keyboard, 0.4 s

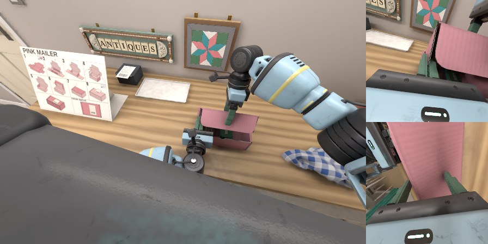R 175 427 343, -6 97 -25, 19 26 95, 84. L 71 473 354, 17 8 98, 99 -2 -17, 2. Base. Head 18 54. Camera 577, 0 81 59, 100 0 0

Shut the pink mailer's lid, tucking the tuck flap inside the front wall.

R> d2 f6 w8 i4 l1 x15 L> x2
